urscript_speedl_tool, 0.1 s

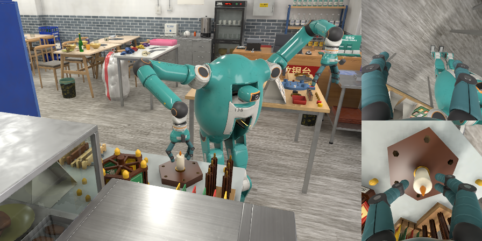R -1 660 1124, 1 100 3, 93 -2 38, 53, tips 0 -36 146, 12 35 146, -12 35 146. L 735 386 1412, 0 100 0, -93 0 -38, 126, tips 0 75 145, 12 -74 147, -12 -74 147. Base. Camera 756, 0 39 92, 100 0 0

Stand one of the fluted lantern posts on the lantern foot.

speedl(in_tool([0.003, 0.002, -0.117, -0.02, -0.03, 0.00]), a=5) # right
rq_move(146) # right
set_thumb([0.000, 0.000, 0.000]) # right
set_index([0.000, 0.000, 0.000]) # right
set_middle([0.000, 0.000, 0.000]) # right
speedl(in_tool([0.000, 0.000, 0.000, 0.00, 0.00, 0.00]), a=5) # left
rq_move(0) # left
set_thumb([0.000, 0.000, 0.000]) # left
set_index([0.000, 0.000, 0.000]) # left
set_middle([0.000, 0.000, 0.000]) # left
set_base([0.000, 0.000, 0.00])
